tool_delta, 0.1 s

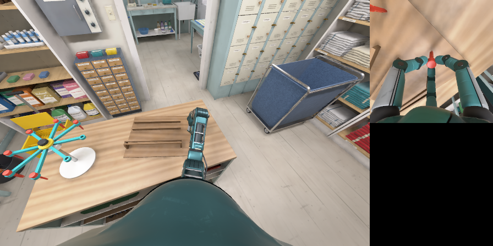R 61 689 481, 0 100 0, 24 0 -97, 19, tips 0 -18 153, 16 9 153, -15 9 153. Base. Head 3 52. Camera 1561, 0 79 62, 100 0 0

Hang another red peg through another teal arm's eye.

R495499488500500500483t500514492i481490488m519490487 B500500500 E500500
